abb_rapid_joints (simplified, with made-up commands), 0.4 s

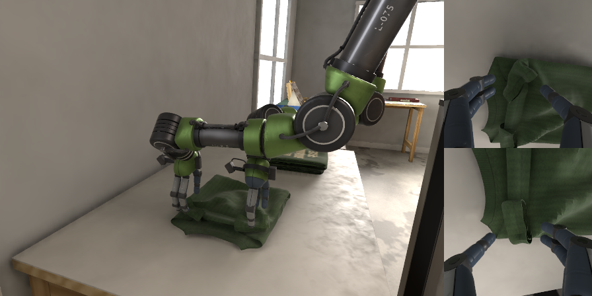R joints -47 2 91 25 -69 132, 352 116 70, 0 -10 -99, 1 -99 10, 75, tips 0 -47 146, 12 46 147, -12 45 147. L joints -1 14 73 49 -86 88, 549 107 69, 0 -15 -99, 0 -99 15, 74, tips 0 46 145, 12 -45 147, -12 -45 147. Torso joints 751. Base. Camera 202 779 431, 34 -90 -27, -93 -36 2
T_ROB_R: MoveAbsJ [-46.8,2.2,90.8,24.5,-68.9,132.5], v10, fine, tool0;
T_ROB_R: g_MoveTo 74.6;
T_ROB_R: Set_thumb [0.0,-46.5,145.5];
T_ROB_R: Set_index [11.5,45.5,146.6];
T_ROB_R: Set_middle [-11.5,44.9,146.5];
T_ROB_L: MoveAbsJ [-1.4,13.9,72.7,48.6,-86.5,88.1], v10, fine, tool0;
T_ROB_L: g_MoveTo 74.3;
T_ROB_L: Set_thumb [0.0,46.1,145.3];
T_ROB_L: Set_index [11.5,-45.0,146.5];
T_ROB_L: Set_middle [-11.5,-45.5,146.6];
Set_torso [751.1];
Set_base [0.0,0.0,0.0];

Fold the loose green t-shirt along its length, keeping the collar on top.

T_ROB_R: MoveAbsJ [-42.6,-1.9,93.5,33.9,-64.2,124.6], v100, fine, tool0;
T_ROB_R: g_MoveTo 75.3;
T_ROB_R: Set_thumb [0.0,-46.8,145.5];
T_ROB_R: Set_index [11.5,45.1,146.5];
T_ROB_R: Set_middle [-11.5,45.5,146.6];
T_ROB_L: MoveAbsJ [-7.8,14.0,74.7,38.3,-84.1,95.3], v150, fine, tool0;
T_ROB_L: g_MoveTo 74.5;
T_ROB_L: Set_thumb [0.0,46.5,145.3];
T_ROB_L: Set_index [11.5,-44.8,146.4];
T_ROB_L: Set_middle [-11.5,-45.0,146.6];
Set_base [0.0,0.2,0.0];
